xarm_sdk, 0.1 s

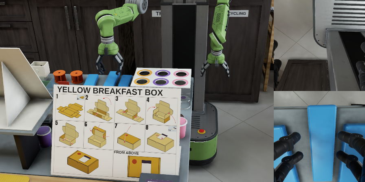R 484 -321 834, 0 0 -100, -2 100 0, 58, tips 18 -37 147, 18 37 147, -18 37 147, -18 -37 147. L 77 189 630, -25 0 -97, 0 -100 0, 126, tips 18 74 147, 18 -74 147, -18 -74 147, -18 74 147. Base. Camera 1994 108 1604, -85 -17 -50, -17 98 -5
right.set_servo_cartesian([484.3, -321.4, 834.2, 179.9, 0.0, -179.0])
right.set_gripper_position(388)
right.move_thumb(18.4, -36.9, 146.7)
right.move_index(18.4, 36.7, 146.6)
right.move_middle(-18.4, 36.7, 146.6)
right.move_ring(-18.4, -36.7, 146.6)
left.set_servo_cartesian([76.7, 189.0, 630.2, -180.0, 14.6, 0.2])
left.set_gripper_position(850)
left.move_thumb(18.4, 74.0, 146.6)
left.move_index(18.4, -74.1, 146.5)
left.move_middle(-18.4, -74.1, 146.5)
left.move_ring(-18.4, 74.1, 146.5)
base.move(0.0, 0.0, 0.0)

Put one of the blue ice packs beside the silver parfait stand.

right.set_servo_cartesian([485.6, -321.4, 828.2, 179.9, -0.2, -179.0])
right.set_gripper_position(389)
right.move_thumb(18.4, -36.6, 146.7)
right.move_index(18.4, 37.3, 146.5)
right.move_middle(-18.4, 37.3, 146.5)
right.move_ring(-18.4, -37.3, 146.5)
left.set_servo_cartesian([77.0, 189.1, 630.2, -179.9, 14.6, 0.2])
